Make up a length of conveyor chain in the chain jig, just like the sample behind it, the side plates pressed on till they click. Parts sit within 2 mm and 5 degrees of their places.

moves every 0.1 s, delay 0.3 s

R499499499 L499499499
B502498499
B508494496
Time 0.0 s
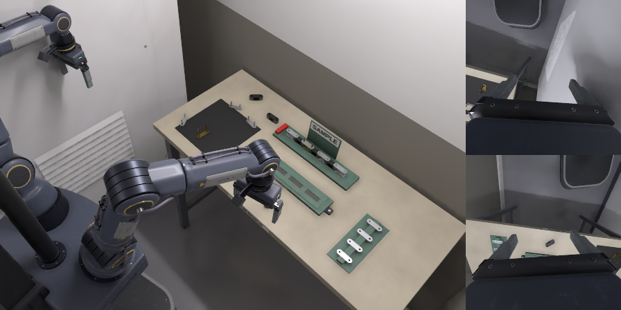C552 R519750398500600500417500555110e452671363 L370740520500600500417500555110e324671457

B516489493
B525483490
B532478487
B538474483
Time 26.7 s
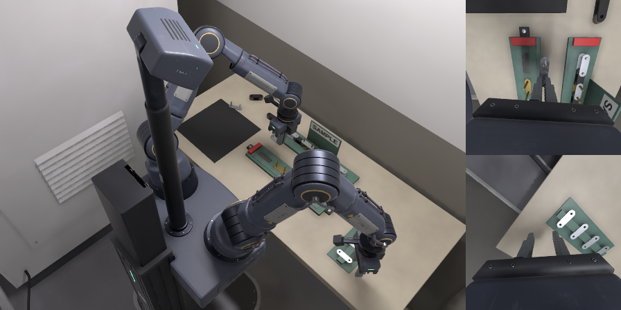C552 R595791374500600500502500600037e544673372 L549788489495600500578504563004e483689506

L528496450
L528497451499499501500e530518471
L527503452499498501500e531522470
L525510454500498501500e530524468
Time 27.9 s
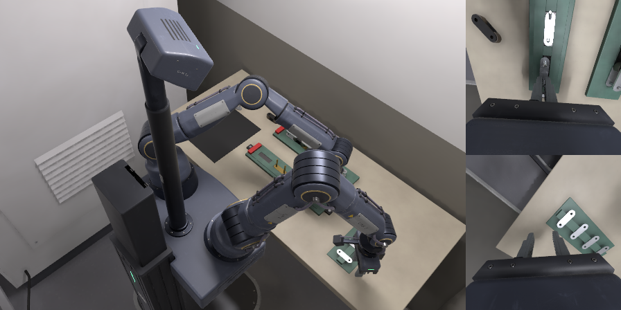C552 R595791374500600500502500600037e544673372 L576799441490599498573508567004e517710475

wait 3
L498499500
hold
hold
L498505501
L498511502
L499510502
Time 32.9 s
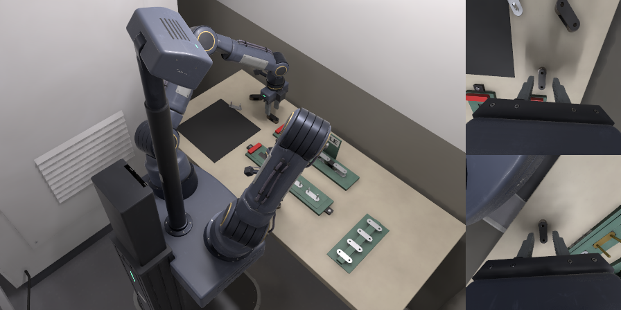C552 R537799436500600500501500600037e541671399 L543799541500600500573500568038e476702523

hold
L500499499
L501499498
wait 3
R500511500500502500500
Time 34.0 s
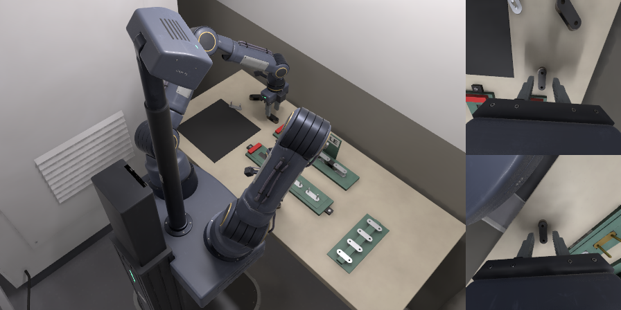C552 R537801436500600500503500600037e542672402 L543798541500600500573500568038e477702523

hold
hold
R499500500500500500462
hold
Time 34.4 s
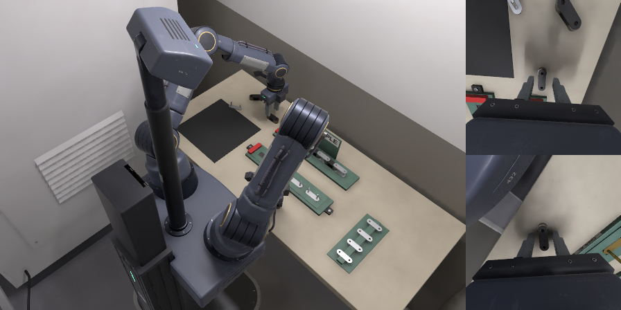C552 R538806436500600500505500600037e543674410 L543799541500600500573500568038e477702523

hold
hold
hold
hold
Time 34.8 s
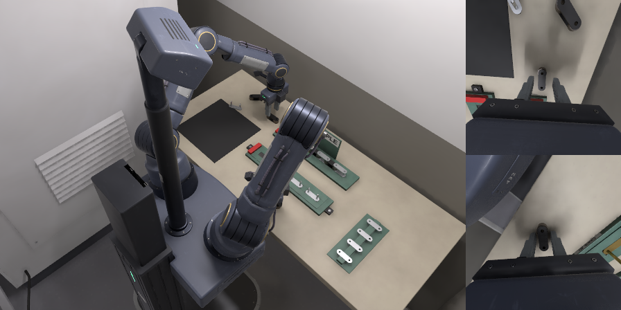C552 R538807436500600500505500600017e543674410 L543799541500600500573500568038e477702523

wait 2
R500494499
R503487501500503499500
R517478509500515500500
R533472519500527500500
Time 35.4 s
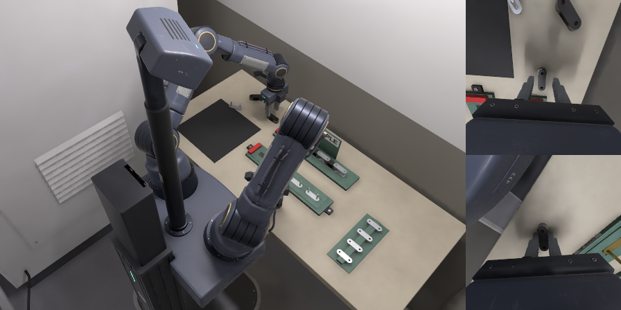C552 R538806436500600500505500600017e543674409 L543799541500600500573500568038e477702523

R542474524500532500500
R545480526500533500500
R543487524501531500500
R537493521501526499500
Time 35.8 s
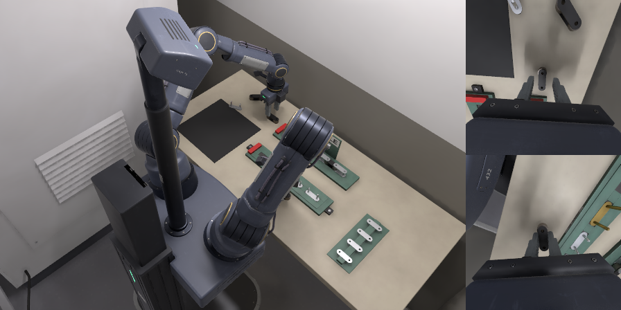C552 R548796442500600500533500594017e543672400 L543799541500600500573500568038e477702523

R522502513500517499500
R508509504500509499500
R502507500
R500501499500501500500
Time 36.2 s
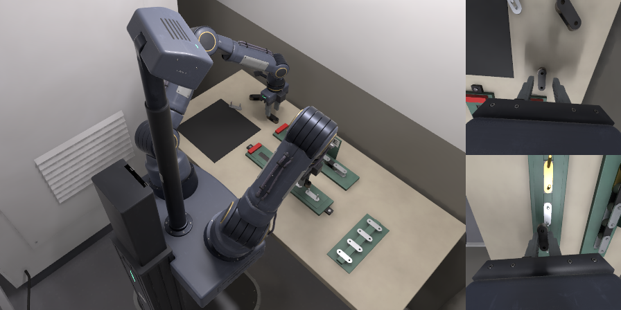C552 R566793452500600500570500571017e547674405 L543799541500600500573500568038e477702523

hold
hold
hold
R499502499
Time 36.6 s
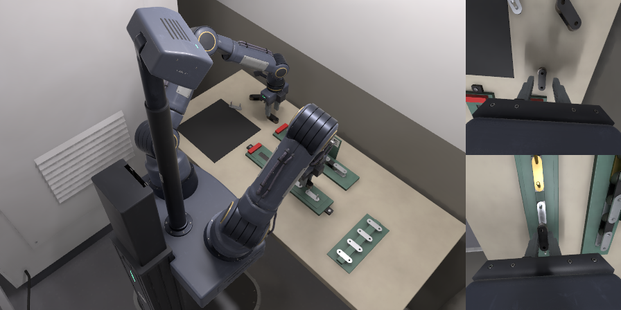C552 R566794453500600500573500568017e547675406 L543799541500600500573500568038e477702523

R499504499
R499505500
R499506500
hold
hold
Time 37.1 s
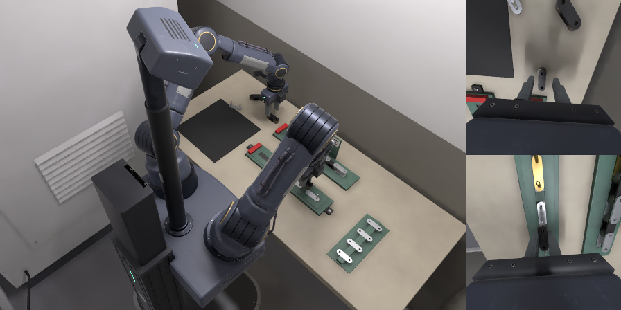C552 R566796453500600500573500568017e548676407 L543799541500600500573500568038e477702523

hold
R500506499 L502510495500497500500
R500513499 L504520492500494500500
R500513500 L503519494
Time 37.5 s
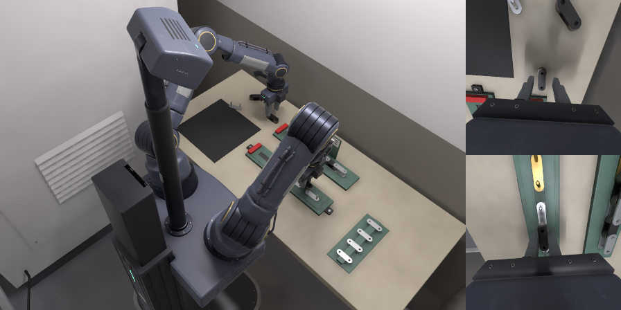C552 R566797453500600500573500568017e548676409 L543799541500600500573500568038e477702523

R499508500 L500511497
R499503499 L499504498500500499500
L499501499
hold
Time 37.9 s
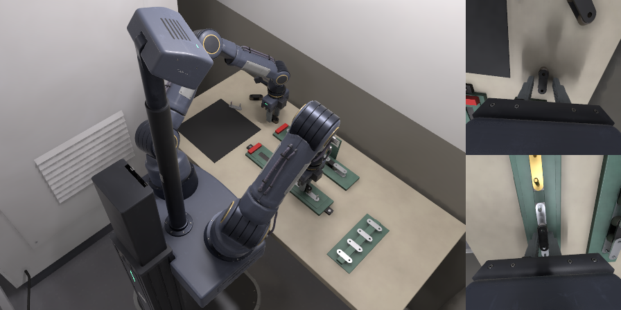C552 R566802453500600500573500568017e550678412 L544806539500600500569500572038e480705523

R499500500500500499513 L500499499500500500462
hold
hold
hold
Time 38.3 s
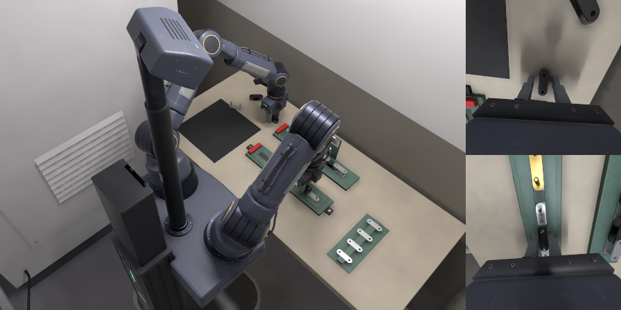C552 R566803453500600500573500568017e550678413 L544806539500600500569500572038e480705524

hold
hold
hold
hold
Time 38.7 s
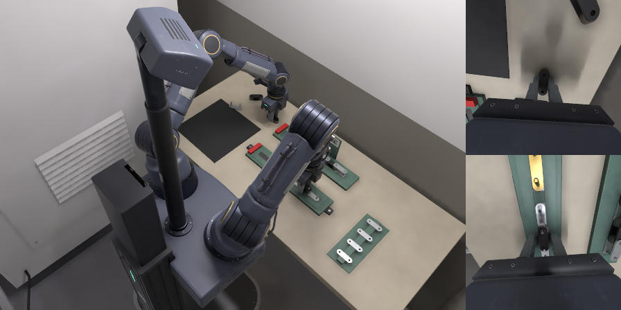C552 R566803453501600500573500568030e549678413 L544806539500600500569500572017e480705523

R499486499 L499491499
R501474496e496491477 L499481497
R507475479 L501468486
R515483461 L503461473
R518492451 L505465460500501500500
R520498448 L506475451
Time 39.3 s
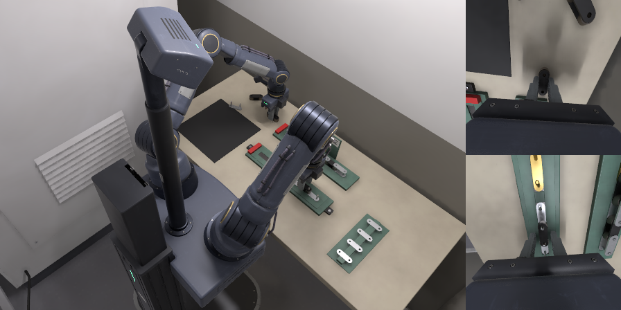C552 R567796451501600500573499568030e548675404 L544801538500600500569500572017e478701521

R520500449 L506484448500501500500e504487484
R519501449 L506487447500501500500
R519501449 L506489446
R520501448500500500500 L507489444499501500500
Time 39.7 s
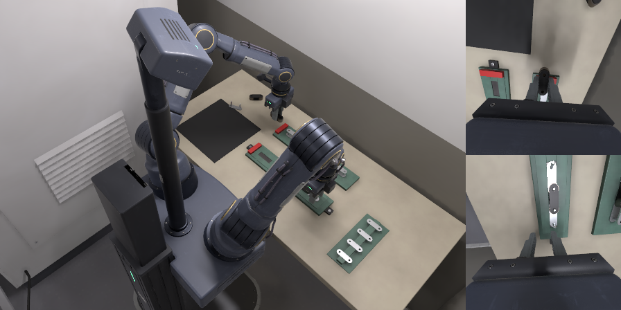C552 R575793430501600500573499568030e547673388 L547788519501600500570499571017e477692513

R520501448 L507489445
R519502449 L506489445500501500500
R517505455 L506493446500501500500
R514508463 L506500448499501500500
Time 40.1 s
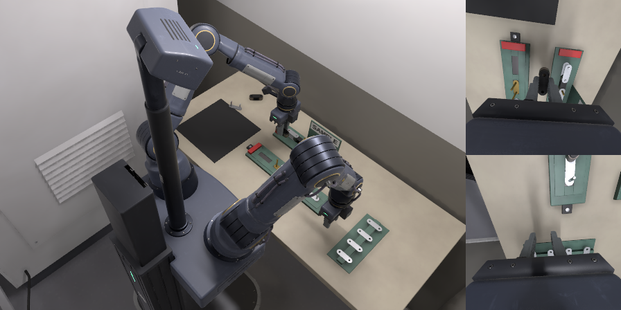C552 R583794410500600501573499568030e546672380 L550784499501600500571500570017e480689507

R508510478 L504511457499501500500
R503510491 L503520468500501500500
R499506499 L501520483
L499514495
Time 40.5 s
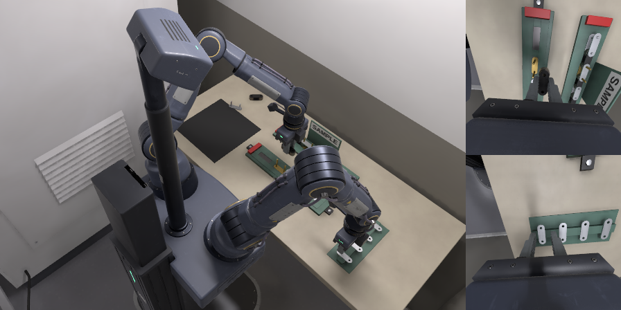C552 R591796391500600501573499568030e547674375 L553781475500600500572500569017e487687498

R498499500 L498507500
R499499500
hold
hold
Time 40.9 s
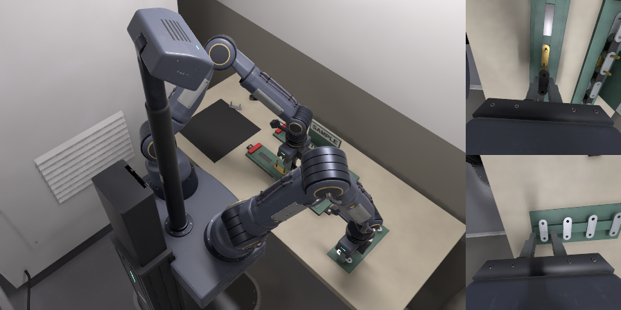C552 R592799388500600500573499568030e550675376 L554790466500600500573500569017e493689494

hold
hold
hold
R498499501 L498499501
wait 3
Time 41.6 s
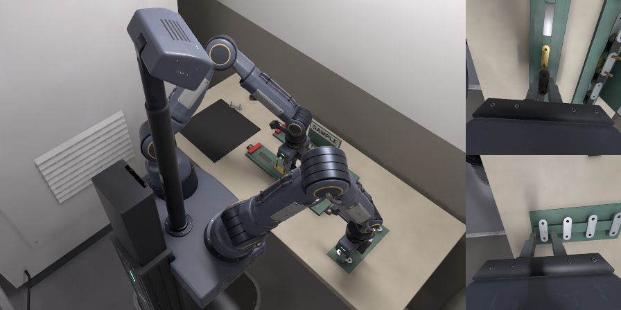C552 R592799388500600500573499568030e550675376 L554790466500600500573500569017e493689494

L499502500500501500500
L499504500
L499505500
L498505500
L498504500
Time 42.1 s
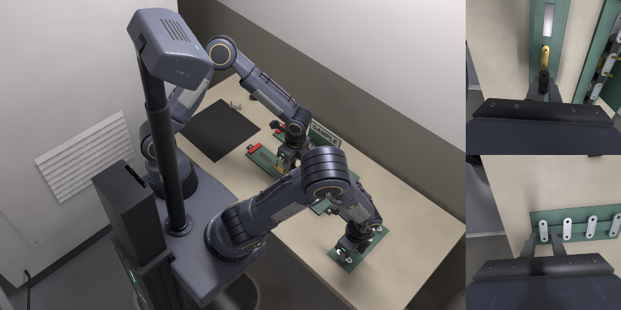C552 R592799389500600500573499568030e550675376 L554791466500600500573500568017e494690494

hold
L499499500
hold
hold
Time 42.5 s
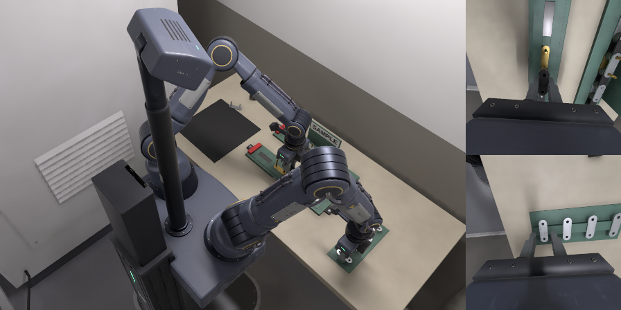C552 R592799389500600500573499568030e550675376 L554793466500600500573500568017e494691494

L499504500
L499508500
L498508500
L498507500
hold
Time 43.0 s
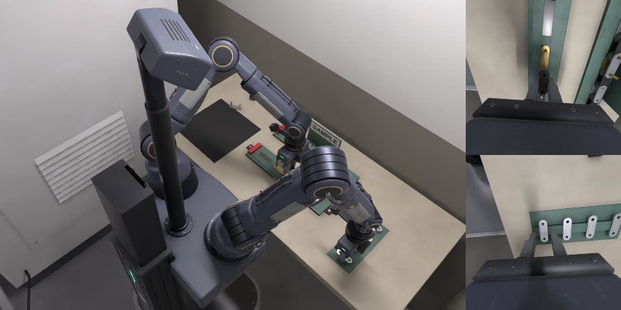C552 R592799389500600500573499568030e550675376 L554795466500600500573500568017e495691494

L499500500
hold
hold
R499507501 L499507500
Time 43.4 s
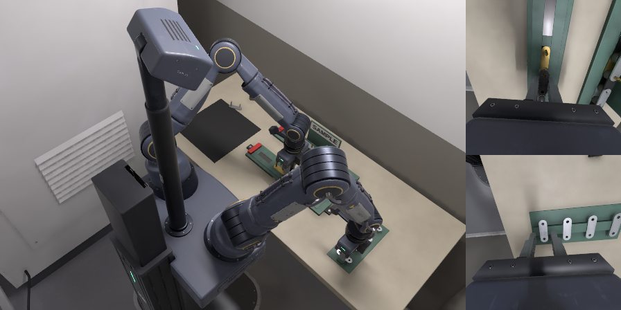C552 R592799389500600500573499568030e550675376 L554797466500600500573500568017e496692494

R499514502 L499513500
R499512501500500501500 L499512500
R498506500 L498507500
L498503500
hold
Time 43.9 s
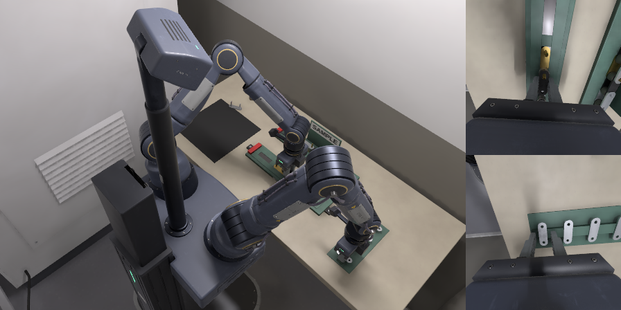C552 R592803389500600500573500568030e553676378 L554801466500600500573500568017e498694494

hold
R499499500499500500470 L499499500500500500513
hold
hold
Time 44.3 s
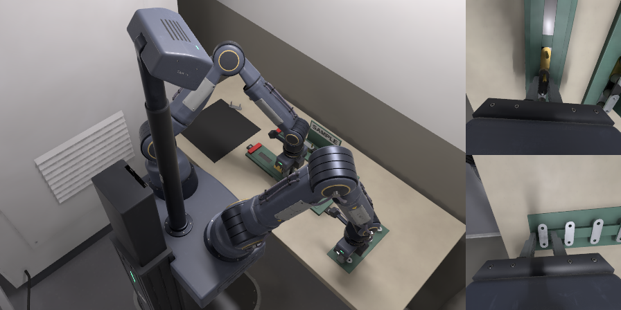C552 R592804389500600500573500568030e555677378 L554803466500600500573500568017e499695494

hold
hold
hold
hold
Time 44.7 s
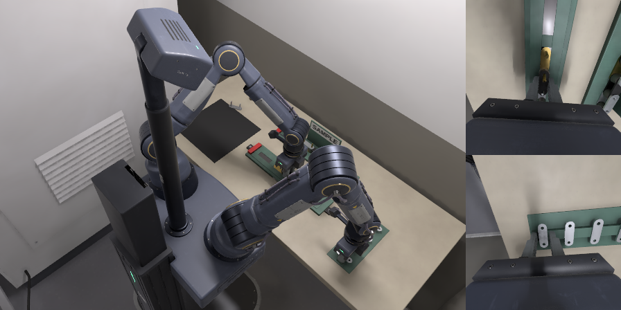C552 R592804389499600500573501568018e555677379 L554803466500600500573500568017e499695494

hold
hold
hold
hold
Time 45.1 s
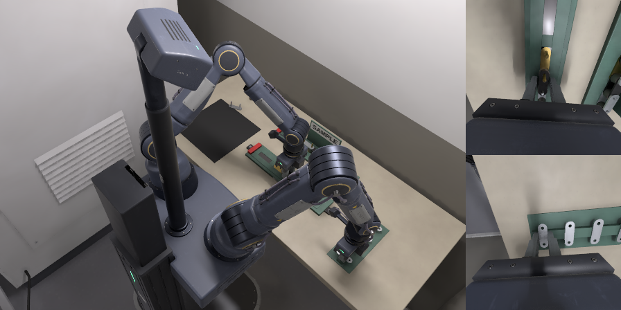C552 R592804389499600500573501568017e555677379 L554803466500600500573500568030e499695494

hold
R495491508 L499478500500500500496
R491483518 L497458503
R483482533 L487463521500497499500
R478486546 L478481541500494500500e468488522
R476490551 L474494552500493501500
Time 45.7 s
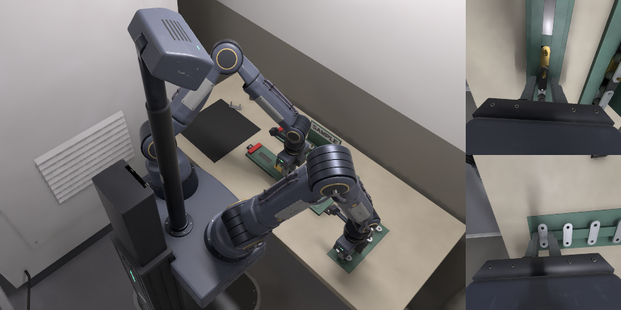C552 R590801393499600500573501568017e551675379 L554794467500600500573500568030e494691494

R476492552 L473499553500492500500
R475493551501500500500 L473501552500492500500
R475493551 L472501552500493500500
R475492552 L472502553500493500500
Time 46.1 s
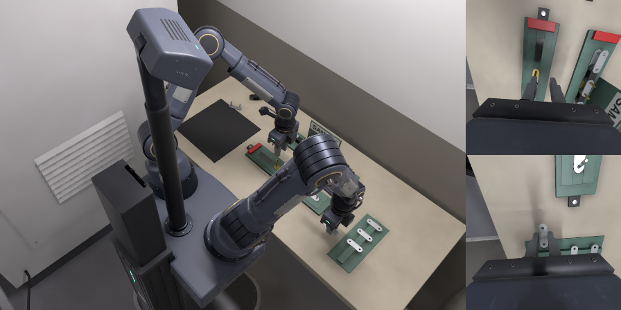C552 R581796414500600499573501568017e547673385 L544789487501600500566500575026e480686503

R476492551 L473502552500492500500
R476493552e498502528 L474501552500492500500
R476495550e498504529 L474501551501493500500
R478499546e497505531 L473502552501493501500
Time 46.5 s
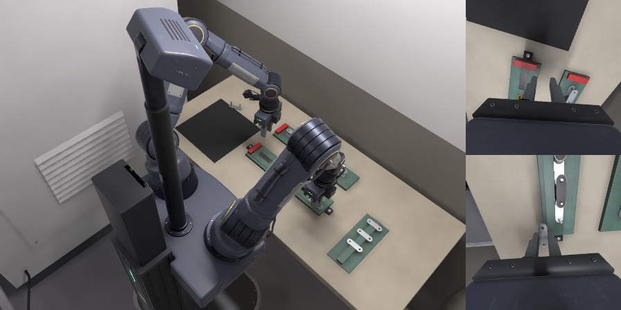C552 R571793434500600499573500568017e546672393 L533790508501600499558500581026e471685509

R482503537e497506529 L474501551500492501500
R489507522e500506521 L474501551500492500500
R495510508e502505513 L474503550501493500500
Re502503506 L476505546501493500500
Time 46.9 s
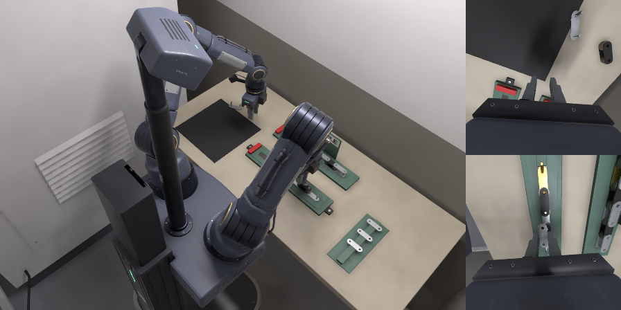C552 R562792456500600499573501568017e544674406 L522791531500600500548500588026e461686514

R500502499 L481508537500494500500
L489510521
L496511507501498500500
L499507501
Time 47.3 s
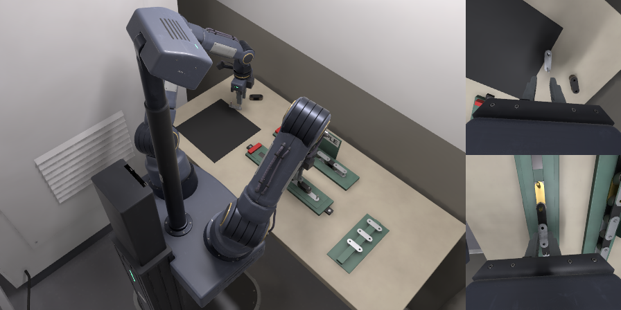C552 R560796460500600500573500568017e544676413 L510793555500600499537501593026e454691521

hold
hold
R500499499
hold
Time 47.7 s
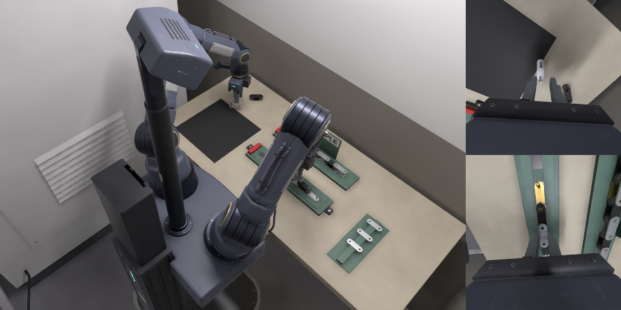C552 R560796460500600500573500568017e544676413 L509797557500600500536500593026e455692523

R501499498 L500499498
hold
L500499498
R500500499500500499500
hold
L500499499
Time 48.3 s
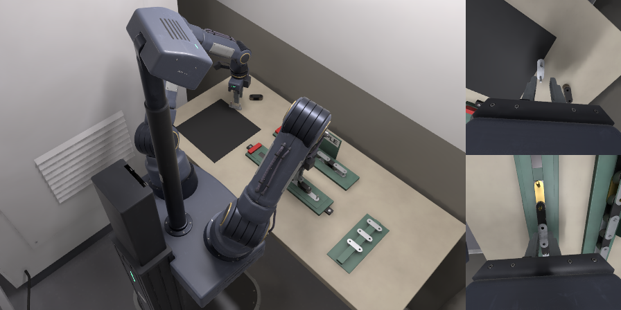C552 R560796460500600500573500568017e545676413 L509797556500600500536500593026e455692522

R499500499
R499502498
R499505498
R500507499
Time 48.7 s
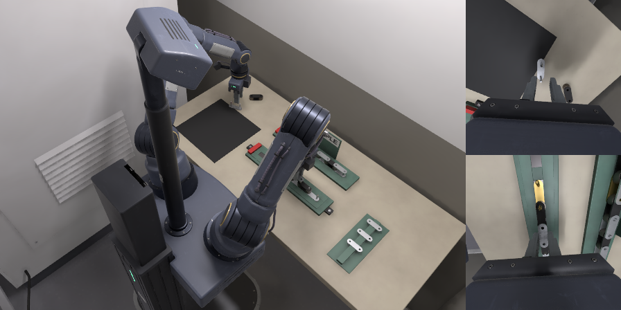C552 R560796460501600500573500568017e544676413 L510797556500600500536500593026e455692522

R500506499
hold
hold
hold
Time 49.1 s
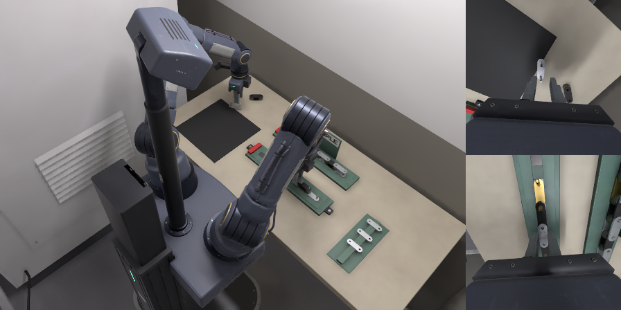C552 R560798459501600500573500568017e545677414 L510797556500600500536500593026e455692522

R499499499500500500510
R499499499500500500507
hold
R500500499
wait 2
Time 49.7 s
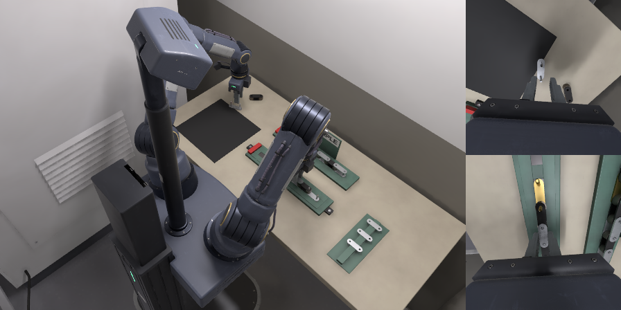C552 R560798459501600500573500568017e545677415 L510797556500600500536500593026e455692522

R500498499 L502502497500499500500
R499495499 L505507493500497500500
R499494499 L505512492500496500500
R500496499 L503516495
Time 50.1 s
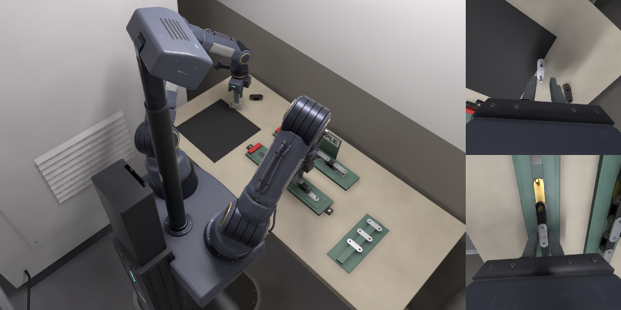C552 R560799459501600500573500568024e545677415 L510797556500600500535500594026e455692522

R500498499 L501516498
L499512499
L499507499
hold
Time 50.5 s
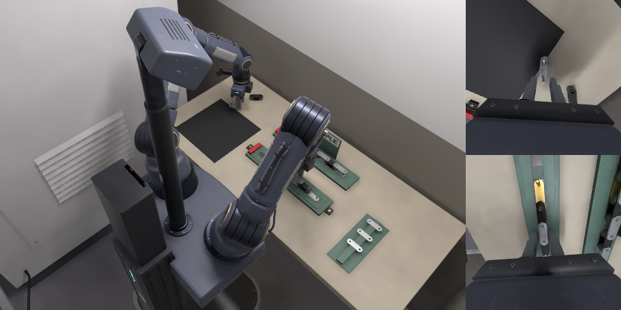C552 R560797459501600500573500568024e544676414 L512803554500600500532500595026e458694524

hold
R500499499500500500484 L500499499500500500474
hold
hold
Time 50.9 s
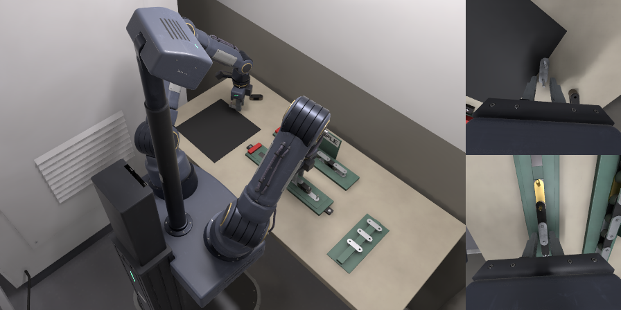C552 R560797459501600500573500568024e544676414 L511806554500600500532500595026e459696525

hold
hold
hold
R499500499
R499504499
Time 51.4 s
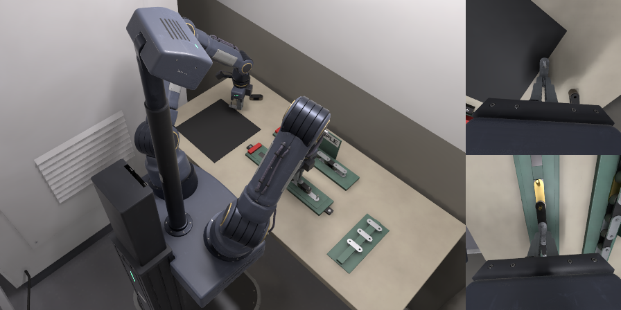C552 R560797459500600500573500568006e544676413 L511806554500600500532500595004e459696525

R499508499
R500512499
R500515499
R500515499
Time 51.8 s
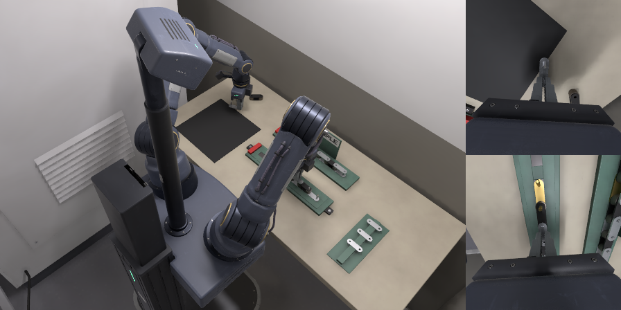C552 R560798459501600500573500568006e545677415 L511806554500600500532500595004e459696525

R500515498500500501500
hold
hold
hold
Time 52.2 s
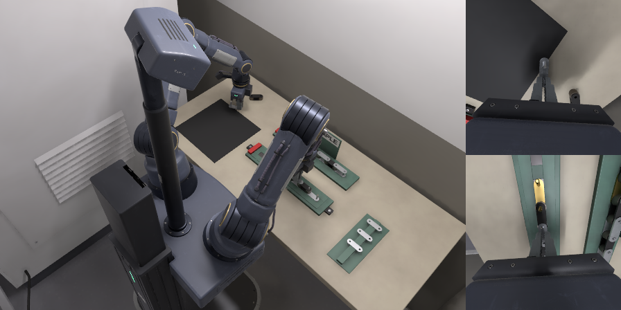C552 R560799459500600500573499568006e545677415 L511806554500600500532500595004e460696525

hold
hold
L501499501
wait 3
R500501498 L500493499
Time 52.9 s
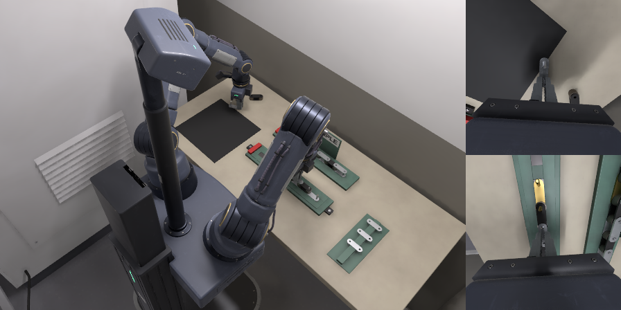C552 R560799459500600500573500569006e545677415 L511806554500600500532500595004e459696525

R502489495500500500524 L502487496500501500500
R513482479 L508481478499505501500
R524483461 L513478458499508501500
R531492452 L518481448499510501500
R533498451 L519486447498510501500
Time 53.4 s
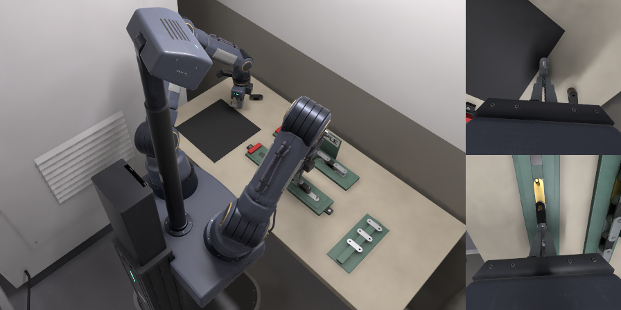C552 R561797459500600500573500569006e545676413 L512804554500600500532500595004e459695524

R534500450 L519489447498510501500
R532501451 L519489447498510500500
R531501452 L519489447498510500500
R533501451 L519489446498511501500
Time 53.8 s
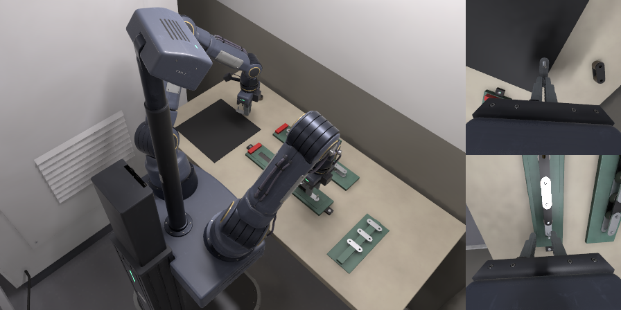C552 R573793440500600501573500569030e547673397 L519795534499600498545502589004e461688517

R532502452 L518490448499510501500e517499491
R531503453 L518491448499510501500
R528505458 L518493448498510501500
R523508465 L518498451498510501500
